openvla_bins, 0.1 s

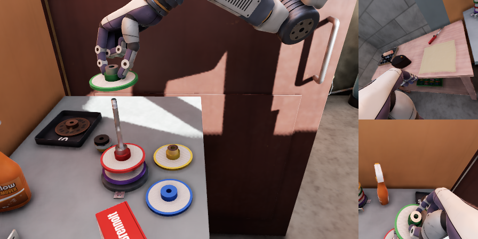R -125 -95 513, -19 97 15, -88 -24 41, 15, tips 16 27 124, 15 67 125, 7 45 63, -10 43 56, -22 42 51. L 248 173 83, 2 85 52, 85 -29 45, 96, tips 15 12 123, 21 -106 124, 4 -106 125, -13 -107 122, -28 -104 102. Base. Camera 410, -1 -85 -52

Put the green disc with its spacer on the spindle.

130 134 121 128 125 126 0 127 127 129 128 128 128 128 128 128 128 128 128 128 128 128 128 128 128 128 128 128 255 128 128 128 128 128 128 128 128 128 128 128 128 128 128 128 128 128 128
